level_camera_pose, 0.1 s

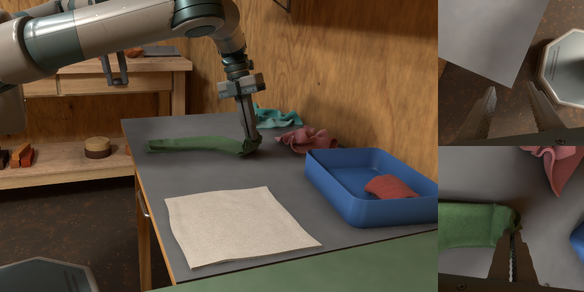R 103 344 1001, 26 95 -18, 76 -32 -57, 5. L -346 263 1309, 20 97 -16, -64 0 -77, 50. Base. Camera 1203, 1 35 94, 100 -3 0
R526586500526595482576468443005 L414566577520597484436500423050 B500500500

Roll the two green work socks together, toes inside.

R521585503538588471570452448000
